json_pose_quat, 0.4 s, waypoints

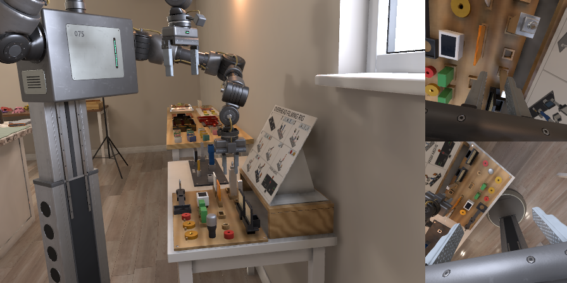R 456 27 508, 0 0 -100, 0 -100 0, 110. L 452 289 139, -1 0 -100, 77 64 -1, 30. Base. Camera 1091 -810 512, -53 82 -20, 84 54 -4
{"right": {"position": [0.456, 0.027, 0.508], "rotation": [0.000, 1.000, 0.000, 0.000], "gripper": 0.110}, "left": {"position": [0.452, 0.289, 0.139], "rotation": [0.003, -0.425, -0.905, 0.003], "gripper": 0.030}, "base": [0.000, 0.000, 0.000]}

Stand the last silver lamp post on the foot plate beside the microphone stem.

{"left": {"position": [0.495, 0.278, 0.134], "rotation": [0.002, -0.429, -0.903, -0.002]}}
